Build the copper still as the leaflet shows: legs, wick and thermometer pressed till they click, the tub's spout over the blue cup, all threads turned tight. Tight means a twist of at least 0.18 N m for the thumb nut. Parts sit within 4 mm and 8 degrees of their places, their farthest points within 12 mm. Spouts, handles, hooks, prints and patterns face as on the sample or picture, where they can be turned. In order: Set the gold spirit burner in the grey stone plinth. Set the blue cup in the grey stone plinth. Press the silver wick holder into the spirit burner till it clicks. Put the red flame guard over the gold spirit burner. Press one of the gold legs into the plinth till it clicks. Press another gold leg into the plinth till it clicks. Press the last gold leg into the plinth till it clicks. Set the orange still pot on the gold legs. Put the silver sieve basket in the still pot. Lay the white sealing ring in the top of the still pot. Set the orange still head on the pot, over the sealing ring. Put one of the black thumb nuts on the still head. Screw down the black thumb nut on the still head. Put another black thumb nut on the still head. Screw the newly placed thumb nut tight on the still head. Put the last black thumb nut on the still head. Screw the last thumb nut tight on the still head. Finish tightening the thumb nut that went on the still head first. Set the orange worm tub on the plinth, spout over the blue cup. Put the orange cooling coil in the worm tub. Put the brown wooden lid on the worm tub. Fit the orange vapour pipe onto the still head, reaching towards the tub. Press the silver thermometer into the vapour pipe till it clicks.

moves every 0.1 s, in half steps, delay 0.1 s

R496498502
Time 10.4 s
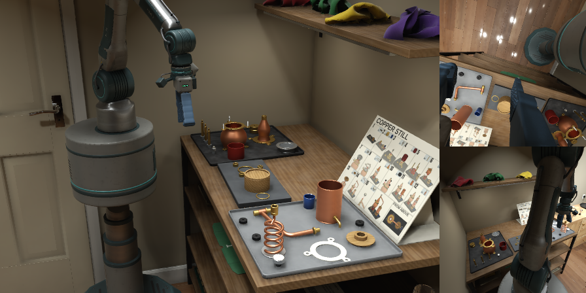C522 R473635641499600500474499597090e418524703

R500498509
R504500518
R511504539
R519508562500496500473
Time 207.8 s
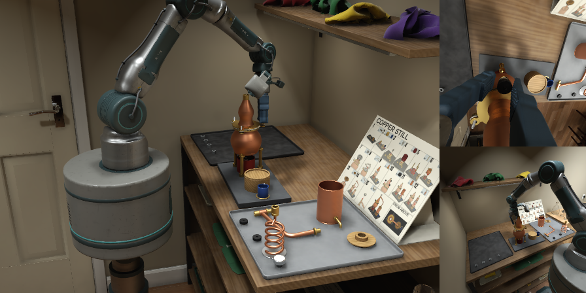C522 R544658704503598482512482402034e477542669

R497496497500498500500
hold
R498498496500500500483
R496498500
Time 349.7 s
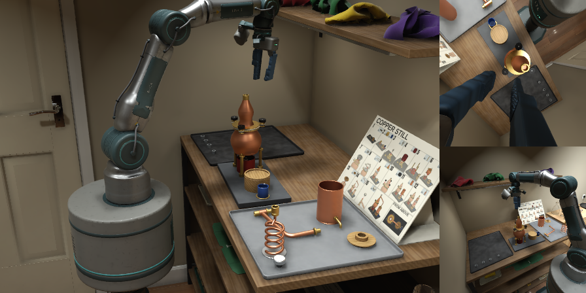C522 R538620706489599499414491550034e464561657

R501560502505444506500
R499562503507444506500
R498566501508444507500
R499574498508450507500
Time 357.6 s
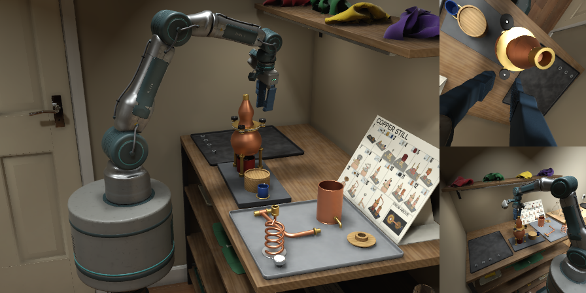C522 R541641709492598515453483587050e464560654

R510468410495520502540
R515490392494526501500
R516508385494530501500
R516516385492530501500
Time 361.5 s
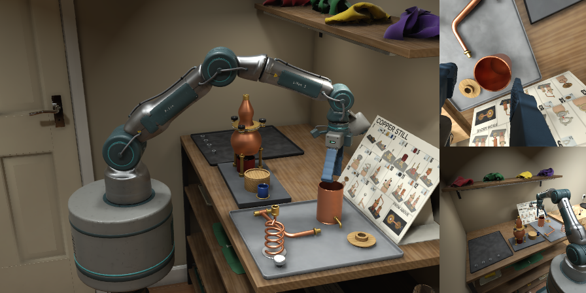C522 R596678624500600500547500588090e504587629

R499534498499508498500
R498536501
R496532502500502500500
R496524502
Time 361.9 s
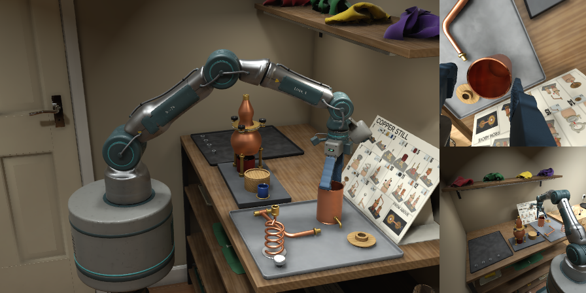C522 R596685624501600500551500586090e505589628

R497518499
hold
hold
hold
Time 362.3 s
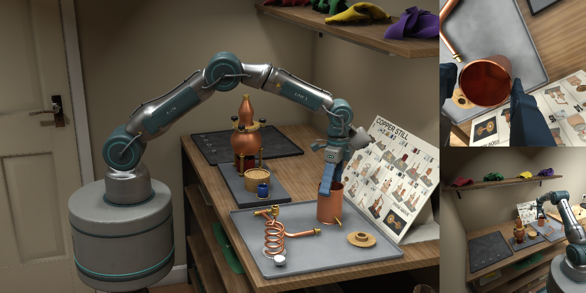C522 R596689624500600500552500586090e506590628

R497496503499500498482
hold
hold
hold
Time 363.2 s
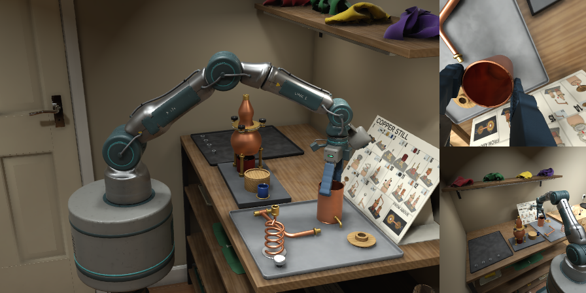C522 R596689624501600500552500586083e506590628

R495464504
R489448509
R474434525498500501500
R455426540
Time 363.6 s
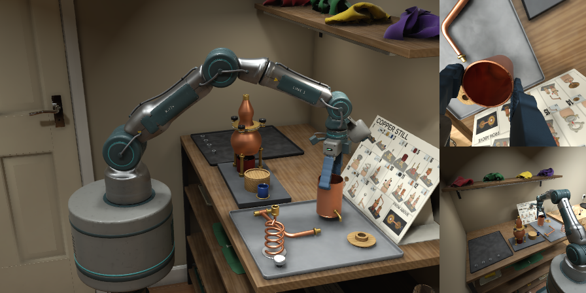C522 R594680626501600500552499586082e502585629

R437432555
R427444566500502500500
R421456573
R418464577499502503500
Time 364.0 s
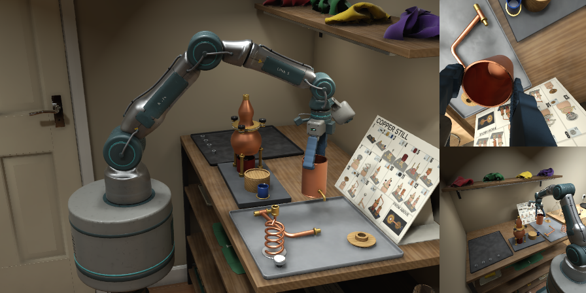C522 R582669637502600500553499585082e492575633

R418472577
R418476575501502502500
R416478576501502502500
R418480575
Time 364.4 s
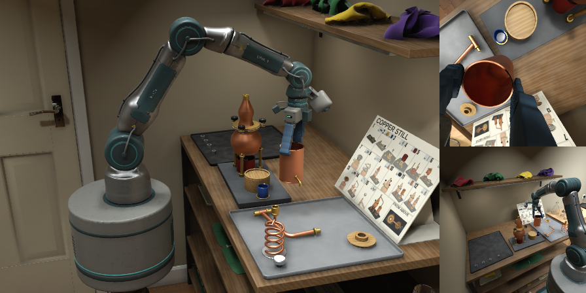C522 R565664652501600500554499584082e478565639

R423488572
R430494564501502502500
R445504549
R462512533
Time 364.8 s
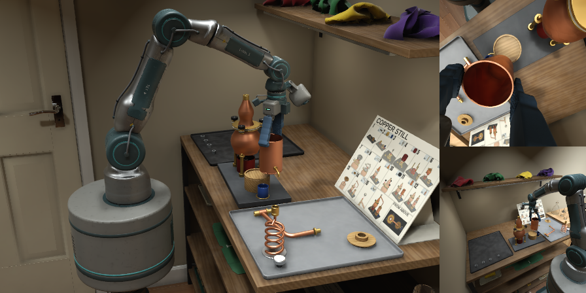C522 R549663667501600500555499584082e465559643

R481518515
R494518505
hold
R499500498
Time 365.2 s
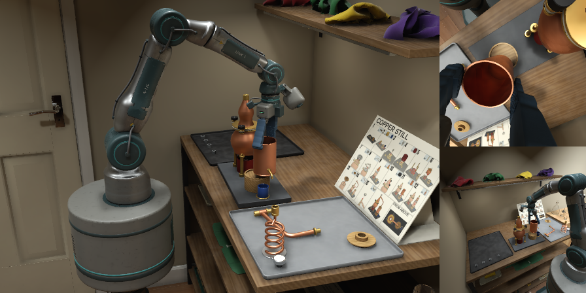C522 R547667669501600500555499584082e465559644

hold
hold
R497496499498500501500
hold
hold
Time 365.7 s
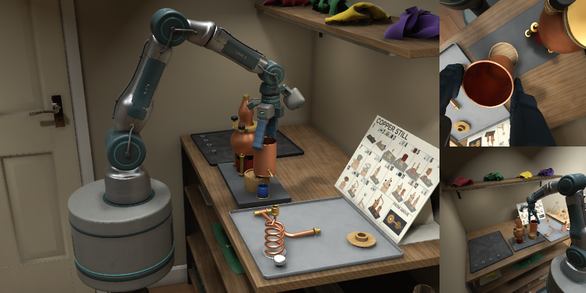C522 R547667669500600500555500584082e465559644

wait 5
R498496496
hold
hold
hold
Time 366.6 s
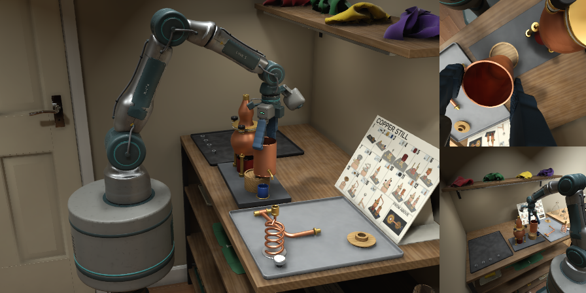C522 R547667669500600500555500584082e465559644

hold
R496496502
R495498502
R491498504
R488498503
R486498504
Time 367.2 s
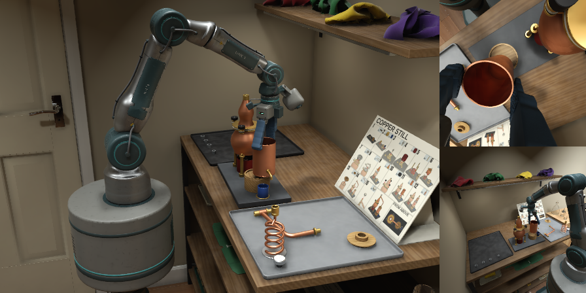C522 R546668670501600500555500584082e464559644

R487500506
R487500506
R487500506
R487498506
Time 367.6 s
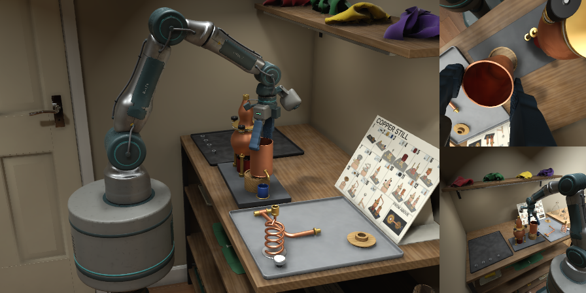C522 R544668671501600500555500584082e464558645

R487498506
R489498505
R489500505501500502500
R489502505
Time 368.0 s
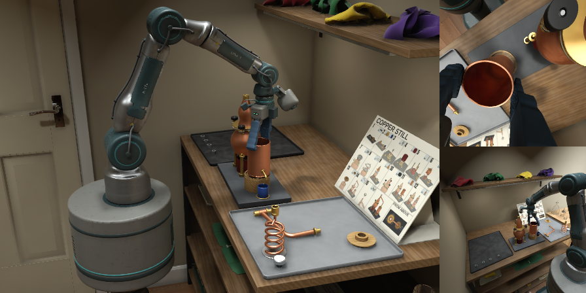C522 R541669672500600500555500584082e462558645

R492504501500500500500
R496506500
R497508499
R497510499
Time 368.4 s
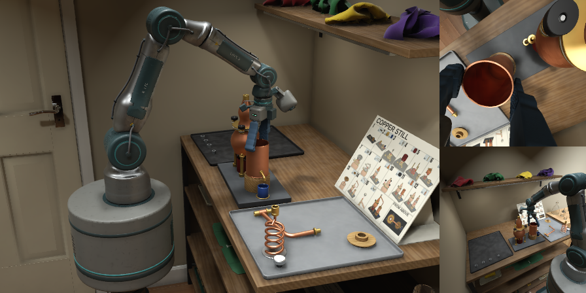C522 R541671673500600500555499584082e463558645

R499508498
R497496499
hold
hold
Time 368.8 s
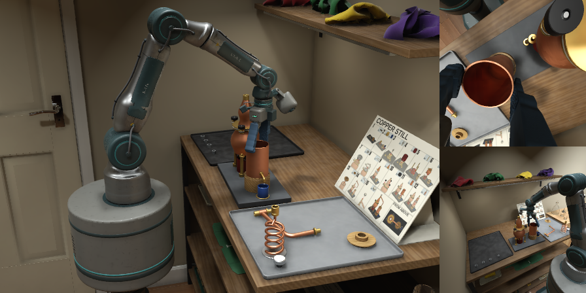C522 R541671673500600500555500584082e463558645

hold
R499496498
hold
R499498498500500500510
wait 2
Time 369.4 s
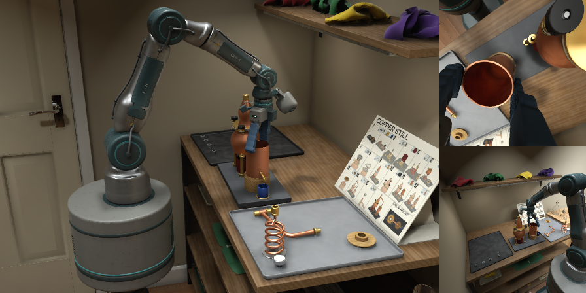C522 R541671673500600500555500584090e463558645

hold
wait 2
R498492501
R499482503
R499468503
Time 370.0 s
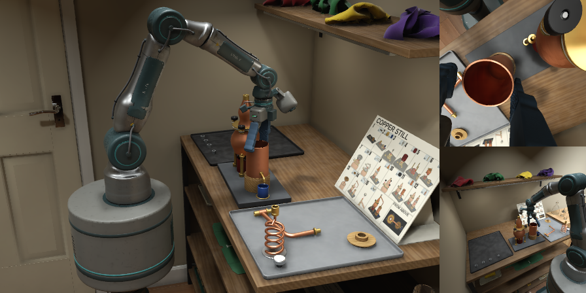C522 R541670673500600500555500584090e462558645

R499456498
R500446491
R499442478502500499460
R498448448500500500460
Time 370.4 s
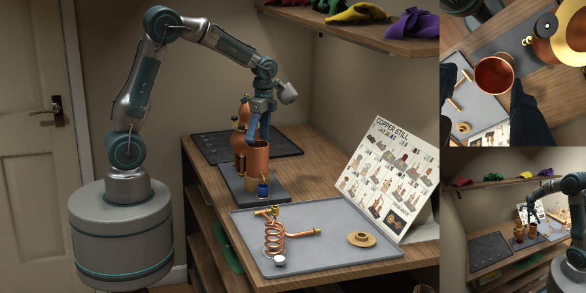C522 R541662672500600500555500584090e460557644

R499456419500500500460
R500468399500498500462
R499478391
R499486386
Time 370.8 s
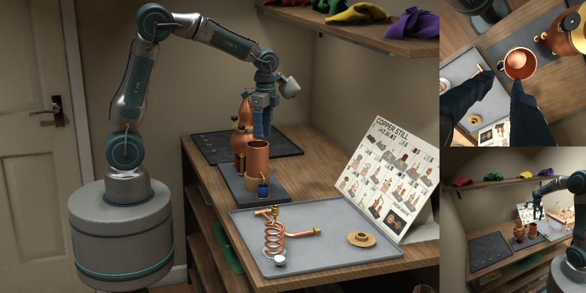C522 R541654655500600501554499584036e454554638

R499490386
R499492386
R499496386498498501500
R501498385
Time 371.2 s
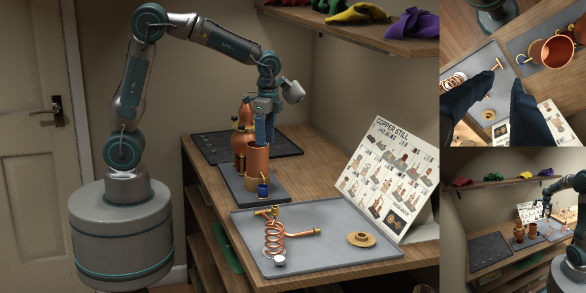C522 R542652629500600502554498584036e452554631

R501500385
R499500386
R499502386498498501500
R499506386
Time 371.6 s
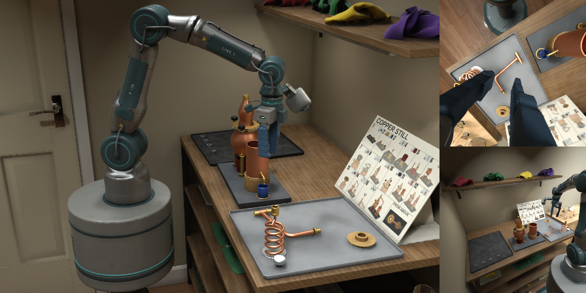C522 R542652606500600502553498585036e455555625

R500512388
R500516388
R499522391497498499500
R498536400
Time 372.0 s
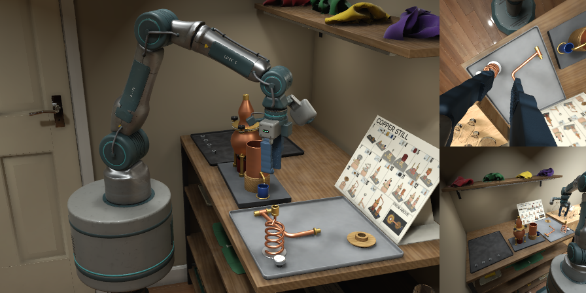C522 R542656582499600502552498585036e461558617

R498546413
R500554441
R499554470
R499544492
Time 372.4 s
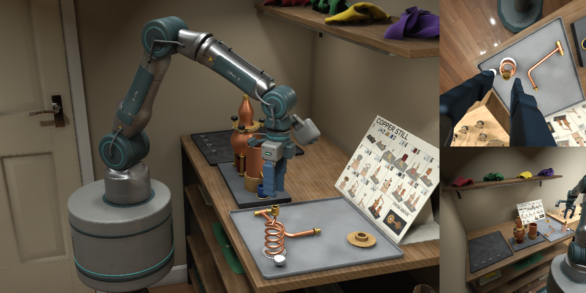C522 R543666569499600502552498586036e467562609

R499526498
R498510501
hold
hold
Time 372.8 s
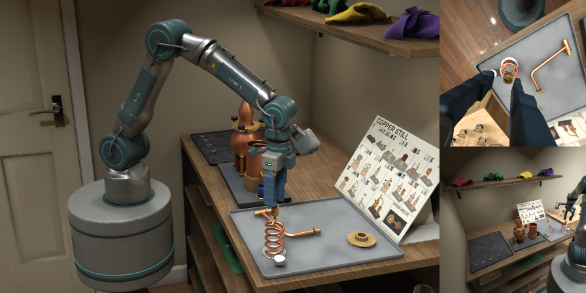C522 R543670568500600502552499586036e468563608

hold
hold
hold
R497498503
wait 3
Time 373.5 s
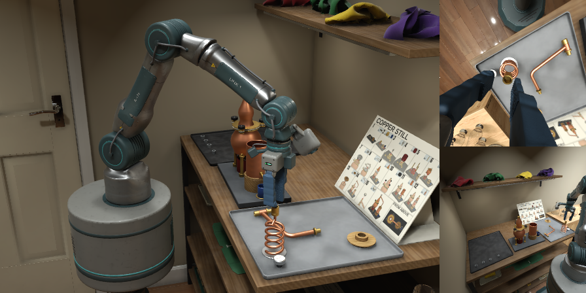C522 R543670569500600501552499586036e468563609

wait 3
R498506505
R499516507497500499500
R498526505
R496530502
R495528498
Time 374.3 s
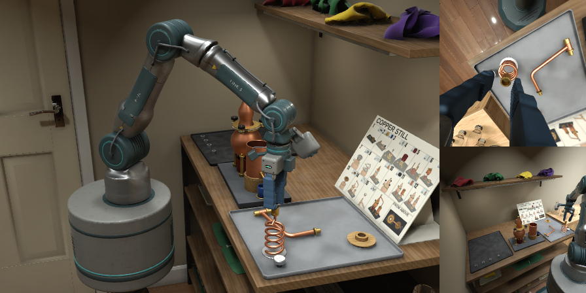C522 R543675569500600500551500586036e470563608

R495520498
R496508500
hold
hold
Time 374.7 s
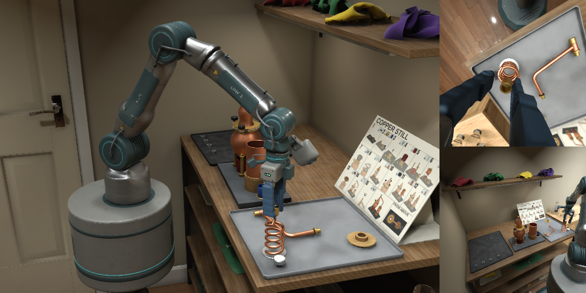C522 R542679569500600501552500586036e471564608

R498496501500500500476
hold
R498498501
hold
hold
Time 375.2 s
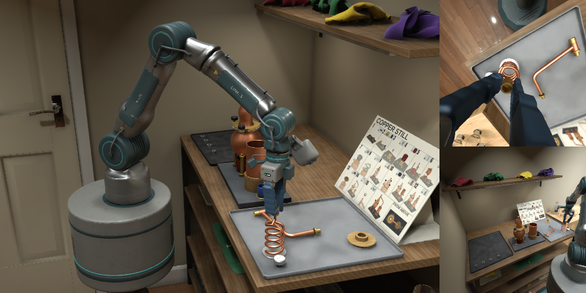C522 R542679569500600501552500586020e471564607

hold
R498490501
R498480501
R497464503
R495450509499498498500
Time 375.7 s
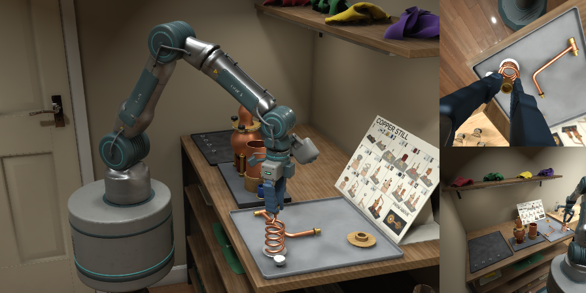C522 R542675569500600501552500586020e470563608

R496428520499490498500
R495414533498482501500
R493410552498472501500
R491414568500462500500
